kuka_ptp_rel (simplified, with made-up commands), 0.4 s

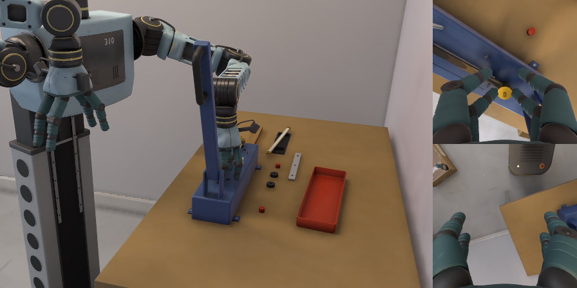R joints -3 120 23 132 -55 84 137, 329 -262 304, 0 0 -100, 0 100 0, 112, tips 19 -66 131, 19 66 131, -19 66 131, -19 -66 131. L joints 67 40 -78 109 -111 95 28, 439 131 101, 4 5 -100, 78 -63 0, 35, tips 19 26 131, 19 -26 131, -19 -17 133, -19 18 133. Torso joints 710. Base. Camera 1034 -813 640, -51 77 -38, 82 57 3

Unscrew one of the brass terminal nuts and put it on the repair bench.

L: PTP_REL {A1 -3.62, A2 -0.32, A3 3.91, A4 0.81, A5 0.70, A6 3.71, A7 49.72}
L: GRIP(35.2)
